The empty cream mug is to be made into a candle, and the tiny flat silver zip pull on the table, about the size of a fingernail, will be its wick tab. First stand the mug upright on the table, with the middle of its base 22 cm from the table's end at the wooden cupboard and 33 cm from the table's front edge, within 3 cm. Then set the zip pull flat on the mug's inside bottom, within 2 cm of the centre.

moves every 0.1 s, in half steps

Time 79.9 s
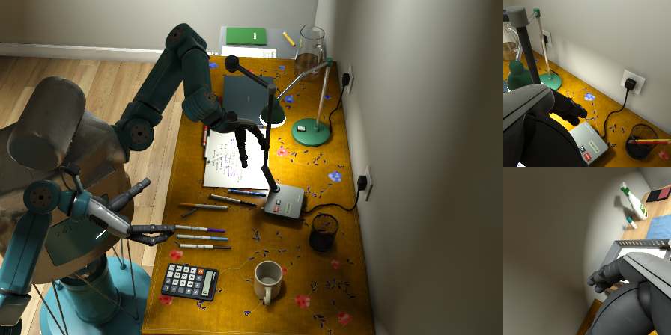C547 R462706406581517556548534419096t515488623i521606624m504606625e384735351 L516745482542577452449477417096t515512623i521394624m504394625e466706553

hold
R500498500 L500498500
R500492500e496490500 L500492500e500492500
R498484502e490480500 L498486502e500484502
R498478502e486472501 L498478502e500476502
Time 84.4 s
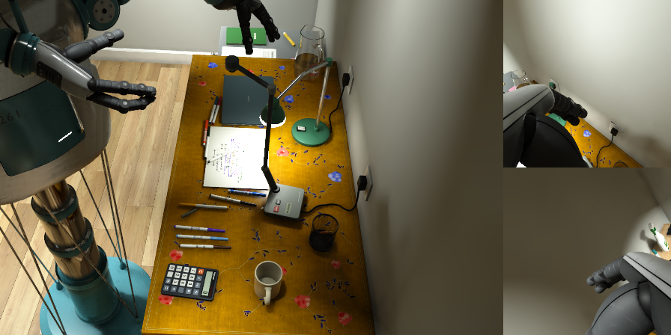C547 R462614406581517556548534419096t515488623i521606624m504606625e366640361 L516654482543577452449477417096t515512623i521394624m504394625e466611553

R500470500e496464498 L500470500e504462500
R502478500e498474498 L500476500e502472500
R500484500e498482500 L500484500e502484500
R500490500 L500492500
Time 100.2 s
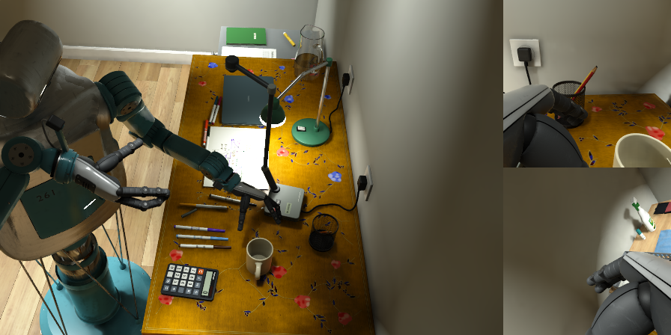C547 R462676406581517556548534419096t515488623i521606624m504606625e371700355 L522804465518571432402508482096t515512623i521396625m504394625e431778538

L505512556538488492500
L505514556538488492500
L505514556538490492500
L505514554538490492500
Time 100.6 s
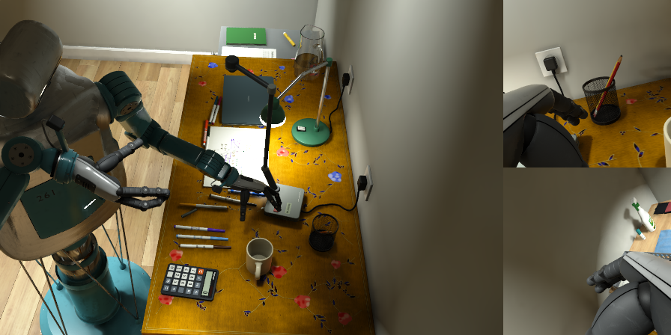C547 R462676406581517556548534419096t515488623i521606624m504606625e371700355 L523807479529587459405521477096t515512623i521396625m504394625e428779537

L507514554538488492500
L507516554540488492500e492502496
L505516554540488492500
L505516554538490490500
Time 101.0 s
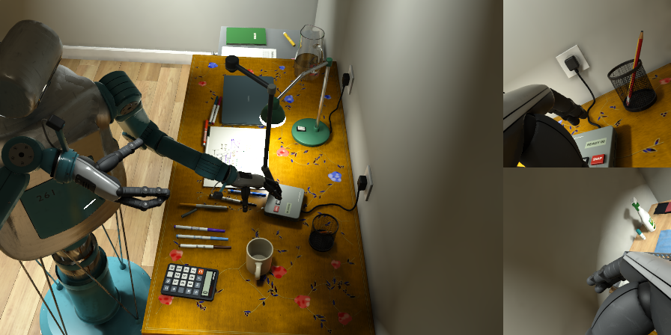C547 R462676406581517556548534419096t515488623i521606624m504606625e371700355 L525811492537592487409533477096t515512623i521396625m504394625e426779536

L505518554536490492500
L504528546532490492500
L504538536526492495500
L503540520516496497500
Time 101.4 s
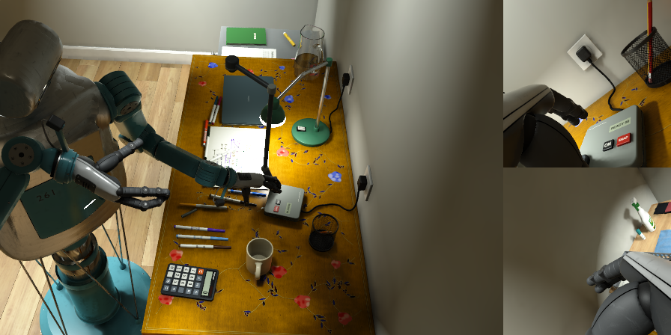C547 R462676406581517556548534419096t515488623i521606624m504606625e371700355 L526817502541591508412542479096t515512623i521396625m504394625e423780534

L502532506
L500520500
hold
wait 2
Lt505497501i500496499m500499500
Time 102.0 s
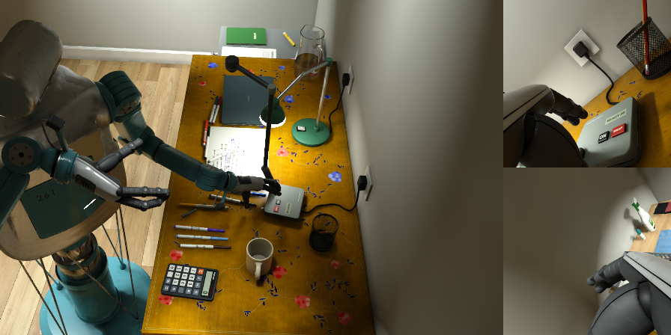C547 R462676406581517556548534419096t515488623i521606624m504606625e371700355 L526820502541591510412542480096t515512623i521396625m504394625e423781532

Lt533476502i502485494m500492499
Lt557446489i503476487m500478495
Lt553420469i504472481m500465486
Lt515412454i504476480m500469484
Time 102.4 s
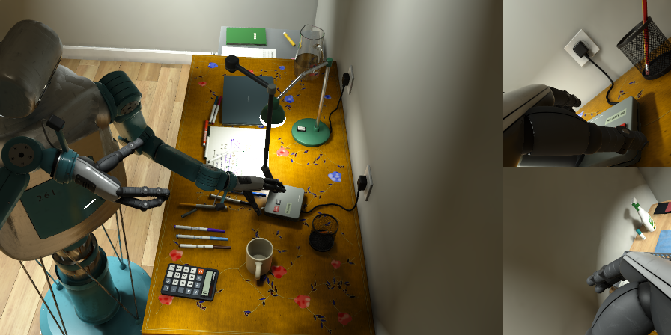C547 R462676406581517556548534419096t515488623i521606624m504606625e371700355 L526820502541591510412542480086t562478620i523377616m504378623e423781532

Lt486434462m500480487
Lm500490491
Lt489491496i499502502m500496496
Lt495506506i493523519m500521513
